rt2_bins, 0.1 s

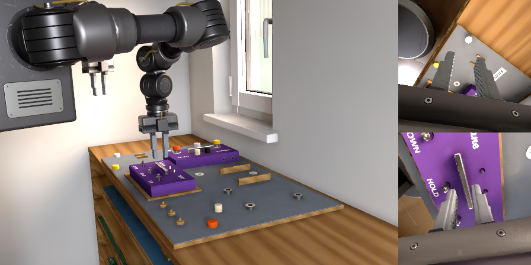R 433 -42 102, 0 0 -100, 97 -26 0, 22. L 450 375 263, 0 0 -100, 99 14 0, 30. Base. Camera -222 -1069 420, 61 77 -21, 78 -62 -4

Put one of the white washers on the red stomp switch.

0 128 128 128 128 128 128 205 128 128 128 128 128 128 186 128 128 132
